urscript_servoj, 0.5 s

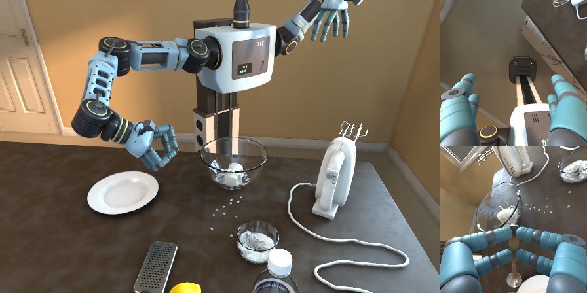R joints 46 103 -65 75 -21 87 -157, 369 -503 148, 30 77 -57, 59 -62 -52, 4, tips 19 -10 109, 19 11 109, -19 10 109, -19 -9 109. L joints 155 39 -114 102 -38 101 -32, 348 145 378, 0 0 -100, 0 -100 0, 112, tips 19 66 131, 19 -66 131, -19 -66 131, -19 66 131. Torso joints 725. Camera 960 -817 541, -69 54 -49, 62 79 0
servoj([0.7984, 1.7962, -1.1326, 1.3072, -0.3688, 1.5098, -2.7352]) # right
rq_move(245) # right
set_thumb([0.019, -0.010, 0.109]) # right
set_index([0.019, 0.011, 0.109]) # right
set_middle([-0.019, 0.010, 0.109]) # right
set_ring([-0.019, -0.009, 0.109]) # right
servoj([2.7112, 0.6747, -1.9822, 1.7858, -0.6699, 1.7667, -0.5564]) # left
rq_move(0) # left
set_thumb([0.019, 0.066, 0.131]) # left
set_index([0.019, -0.066, 0.131]) # left
set_middle([-0.019, -0.066, 0.131]) # left
set_ring([-0.019, 0.066, 0.131]) # left
set_torso([0.725])

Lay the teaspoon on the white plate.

servoj([0.7074, 1.9172, -1.1157, 1.4403, -0.6566, 1.2811, -2.6353]) # right
rq_move(255) # right
set_thumb([0.019, -0.001, 0.101]) # right
set_index([0.019, -0.002, 0.099]) # right
set_middle([-0.019, -0.002, 0.099]) # right
set_ring([-0.019, 0.003, 0.099]) # right
